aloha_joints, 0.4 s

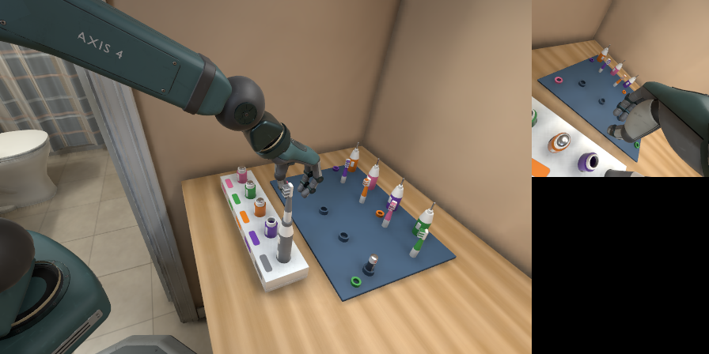R joints 41 5 117 20 -1, 451 -315 132, 0 -2 -100, 77 -64 1, 19, tips 15 30 125, 22 64 125, 4 64 125. Torso joints 516. Base. Camera 53 -459 485, 70 38 -61, 49 -87 2
[0.707, 0.083, 2.045, 0.357, -0.020, 0.20, 0.015, 0.030, 0.125, 0.022, 0.064, 0.125, 0.004, 0.064, 0.125, 0.516, 0.000, 0.000, 0.000]

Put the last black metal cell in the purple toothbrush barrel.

[0.848, 0.254, 1.838, 0.397, -0.014, 0.21, 0.015, 0.029, 0.125, 0.022, 0.064, 0.125, 0.004, 0.064, 0.125, 0.516, 0.000, 0.000, 0.000]
